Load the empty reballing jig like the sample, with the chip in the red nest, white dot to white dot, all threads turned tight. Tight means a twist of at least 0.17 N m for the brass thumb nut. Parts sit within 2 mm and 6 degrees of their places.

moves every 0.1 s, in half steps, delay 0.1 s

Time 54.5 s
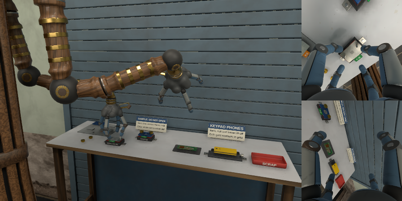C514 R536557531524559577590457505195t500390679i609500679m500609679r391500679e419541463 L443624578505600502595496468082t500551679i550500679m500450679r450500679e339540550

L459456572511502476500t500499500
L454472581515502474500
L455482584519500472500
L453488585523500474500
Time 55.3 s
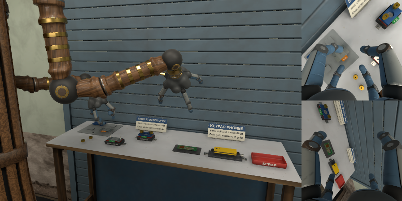C514 R536557530524559577590457505195t500390679i609500679m500609679r391500679e419541463 L426615615536589529589476462081t500550679i550500679m500450679r450500679e317541534

L455504589516496505500
L455506589512496507500
L455506589511498506500
L457506581506500505500
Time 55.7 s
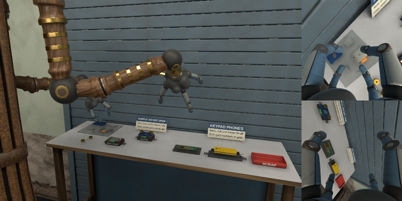C514 R536557531524559577590457505195t500390679i609500679m500609679r391500679e419541463 L416617635532587538591483461081t500550679i550500679m500450679r450500679e319541537

L462506572503500502500
L468506557
L478504541
L488502521
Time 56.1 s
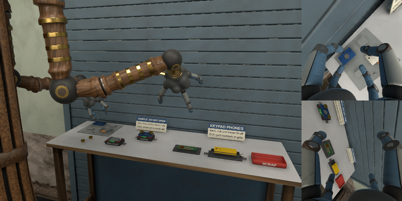C514 R536557531524559577590457505195t500390679i609500679m500609679r391500679e419541463 L410618649531587539591485461081t500550679i550500679m500450679r450500679e322542541

hold
hold
L500498497502500501500
hold
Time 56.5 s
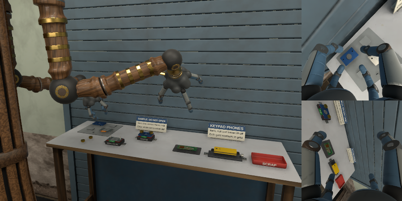C514 R536557531524559577590457505195t500390679i609500679m500609679r391500679e419541463 L410618649531587539591485461081t500550679i550500679m500450679r450500679e323542542

hold
L494506508495500503500
L490512515489500507500
L491516521486500512500
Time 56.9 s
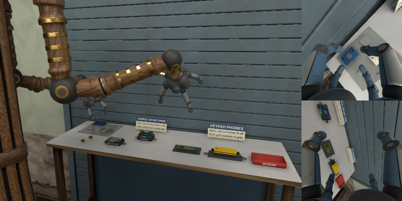C514 R536557530524559577590457505195t500390679i609500679m500609679r391500679e419541463 L409619650529588537591486461081t500550679i550500679m500450679r450500679e324542543

L493518522480500515500
L494520523476500517500
L494524521474500520500
L492524517474500520500
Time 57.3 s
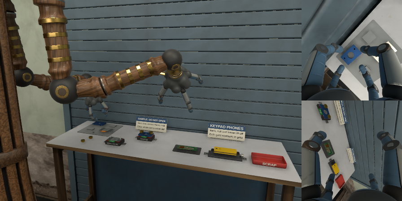C514 R536557531524559577590457505195t500390679i609500679m500609679r391500679e419541463 L407625655516597520593492463081t500550679i550500679m500450679r450500679e335540558

L495522513475498519500
L497524510479498517500
L497524508483500515500
L498524503487500510500
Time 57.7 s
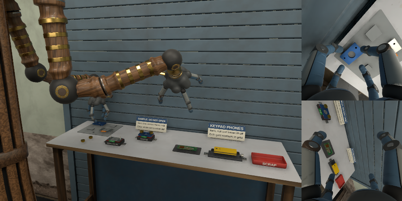C514 R536557531524559577590457505195t500390679i609500679m500609679r391500679e419541463 L406631657505600506593498464081t500550679i550500679m500450679r450500679e343537568

L499526502491500505500
L498524499
L498518499499500502500
hold
